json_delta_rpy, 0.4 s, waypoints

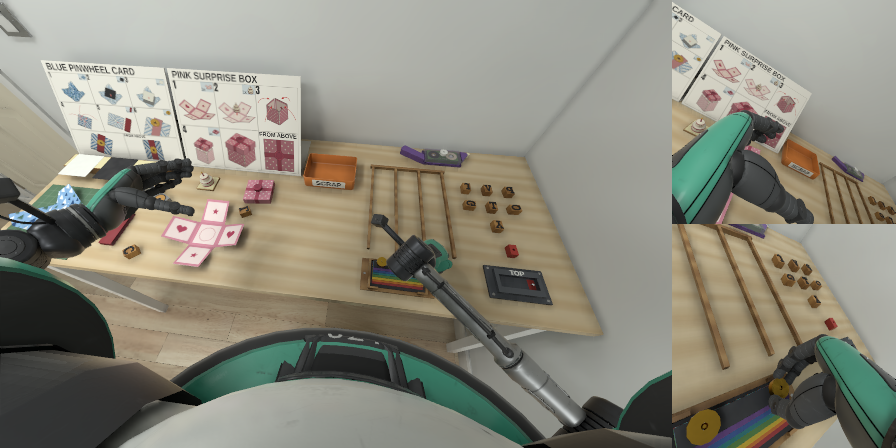R 352 -168 47, 1 0 -100, 64 -77 1, 19, tips 16 30 124, 24 64 125, 6 65 125, -10 43 56, -22 42 51. L 350 321 285, 43 -84 -34, -90 -44 -3, 96, tips 15 12 123, 21 -106 124, 4 -106 125, -13 -107 122, -28 -104 102. Base. Camera 81 9 618, 55 7 -84, 12 -99 0

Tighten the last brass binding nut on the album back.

{"right": {"position": {"x": 0.2, "y": -1.0, "z": 0.7}, "rotation": {"roll": -0.1, "pitch": 0.5, "yaw": 38.8}, "grip": 0.26, "thumb": {"thumb_x": -0.1, "thumb_y": -3.5, "thumb_z": -0.1}, "index": {"index_x": 0.2, "index_y": 3.4, "index_z": 0.1}, "middle": {"middle_x": 0.7, "middle_y": 3.5, "middle_z": 0.1}, "ring": {"ring_x": -0.2, "ring_y": 0.3, "ring_z": -0.1}, "little": {"little_x": 0.4, "little_y": 0.0, "little_z": -0.1}}, "left": {"position": {"x": -0.2, "y": -0.3, "z": 0.2}}, "base": {"forward": -0.1, "left": 0.1, "turn_left": 0.0}}
